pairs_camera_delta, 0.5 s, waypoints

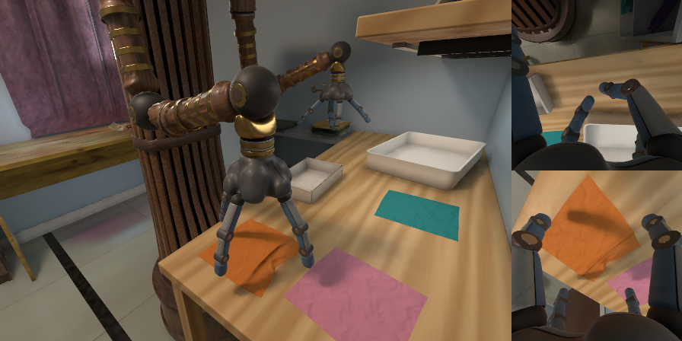R 10 134 491, 4 92 39, 76 23 -60, 195, tips 0 -111 179, 110 0 179, 0 110 179, -110 0 179. L 337 -197 1024, 4 91 41, 3 -41 91, 20, tips 0 20 179, 146 0 157, 0 -20 179, -146 0 157. Base. Camera 1178, -4 -92 -40

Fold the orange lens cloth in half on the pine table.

R: position x=+0 y=+0 z=+0 thumb thumb_x=+0 thumb_y=+2 thumb_z=+0 index index_x=+0 index_y=+0 index_z=+0 middle middle_x=+0 middle_y=+1 middle_z=+0 ring ring_x=+0 ring_y=+0 ring_z=+0 | L: position x=+0 y=+0 z=+0 grip=+155 thumb thumb_x=+0 thumb_y=+79 thumb_z=+4 index index_x=-35 index_y=+0 index_z=+21 middle middle_x=+0 middle_y=-86 middle_z=+2 ring ring_x=+35 ring_y=+0 ring_z=+21 | base forward=+0 left=+0 turn_left=+0.0
